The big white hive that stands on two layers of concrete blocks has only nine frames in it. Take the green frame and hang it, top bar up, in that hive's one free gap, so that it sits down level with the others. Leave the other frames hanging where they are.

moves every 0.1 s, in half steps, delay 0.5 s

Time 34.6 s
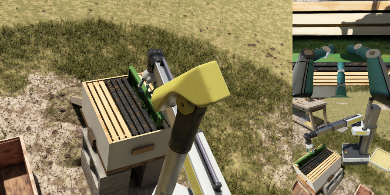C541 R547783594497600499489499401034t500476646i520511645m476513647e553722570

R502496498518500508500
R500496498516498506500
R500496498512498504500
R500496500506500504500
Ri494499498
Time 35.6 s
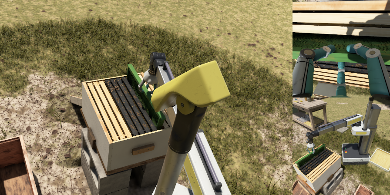C541 R547783594490599512489511401033t500476646i521511645m477513647e557722562

R502500496498500498500
R504500496496500498500
R502500496496500498500
hold
hold
hold
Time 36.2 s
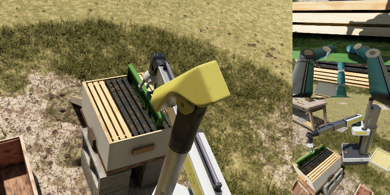C541 R547783594491599511489510401033t500476646i520511645m477513647e557722562

hold
hold
R502498500498500500500
R502500500496500500500i494499498
R500500502494500498500
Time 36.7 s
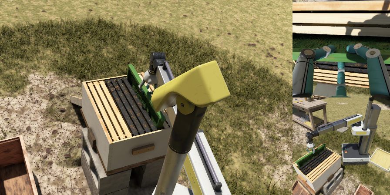C541 R547783594492599510489509401033t500476646i520511645m477513647e556722563

R500502502492502496500
R500500502490502496500
R500500502490500496500
R500500502494500496500
R500500500496500498500
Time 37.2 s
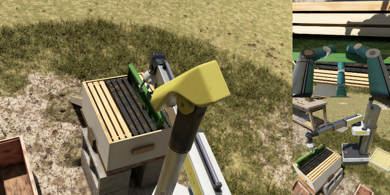C541 R548783594493599507489506401033t500476646i520511645m477513647e556722564

hold
R500498500
hold
hold
R500502500e500506500
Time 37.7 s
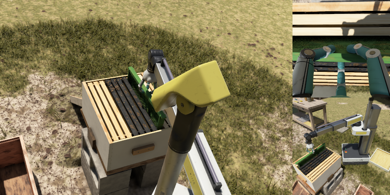C541 R547783594497600501488500401033t500476646i520511645m476513647e554722569

R500514500e500518500
R500528500e500532500
R500532500e500536500
R500522498e500526500
Re500512500
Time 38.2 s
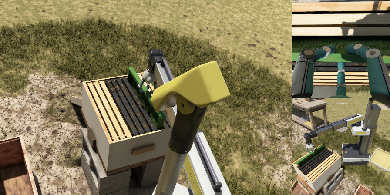C541 R547784594496600500488500401033t500477646i520511645m476513647e554722569

hold
hold
hold
R500500500502500500500
R500500500504500502500
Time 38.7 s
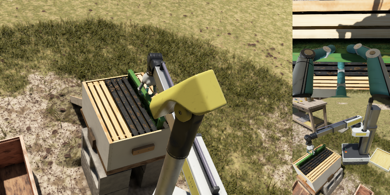C541 R547789594496600500488500401033t500477646i520511645m476513647e554728569

R500498500504500502500
R502498500
R502498500502500502500
hold
hold
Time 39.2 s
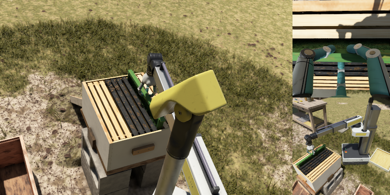C541 R547789594496600501488501401033t500477646i520511645m476513647e554728568

hold
hold
R500500498
hold
hold
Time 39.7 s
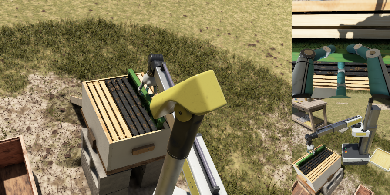C541 R547789594495600503488502401033t500477646i520511645m476513647e555728567

R500498498
Ri493500498
hold
hold
R500504500m510495496e498506498
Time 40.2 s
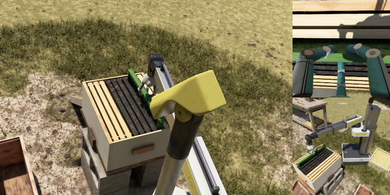C541 R547789594495600503488502401033t500477646i520511645m476513647e555728567

R500516500t500504499e498520498
R500534500e498534498
R500546498e500544498
R500544498e500548498
R500532500e500536498
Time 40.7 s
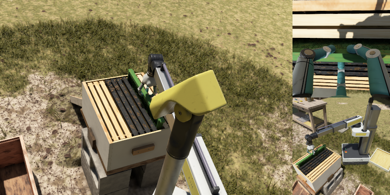C541 R547790594495600503488502401033t500477646i520512645m476514647e555728567

R502514500e500518500
Re500506500
hold
R500498500
Rm509495496
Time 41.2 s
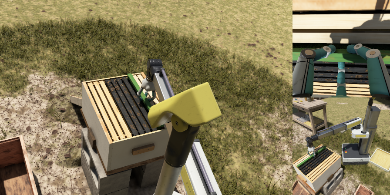C541 R547799594495600503488502401033t500477646i520512645m477514647e555738567

R500502500t500503499i495499499m507497498
Rt500501500i499500500m502499500
Rt500499500i501500500m499500500
R500498498
Rt500499500i501501500m500500499
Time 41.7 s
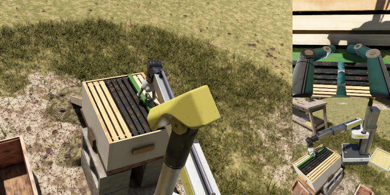C541 R547800594495600503488502401033t500477646i520512645m476514647e555738567

Rt500496500i503502500m499501499
Rt500492501i506504501m495503500
Ri506504501m496502500
Rt500495500i505503501
Ri505503501
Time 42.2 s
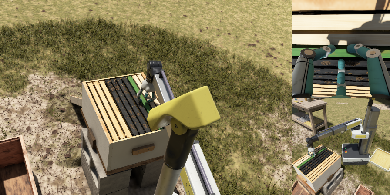C541 R547800594495600503488502401035t500476646i521512646m475514647e555738567

Ri505503501
Rt500499500i505503501
Ri505503501
Ri505503501
Ri505503501
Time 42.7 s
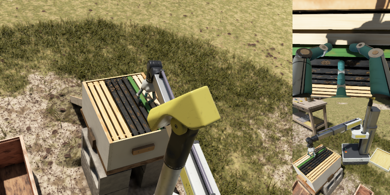C541 R547800594495600503488502401048t500468646i526515646m471516647e555738567

Ri505503501
R500500500i505503501
hold
hold
Ri504502502
hold
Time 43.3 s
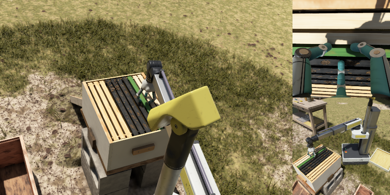C541 R547800594495600503488502401050t500467646i528516646m471517647e555738567

hold
R500498500
R500490502e500488498
R500474500i503501502e500474498
R500456500i499499500e500460498
R500444500i497498499e500454498
R500440500e500452498
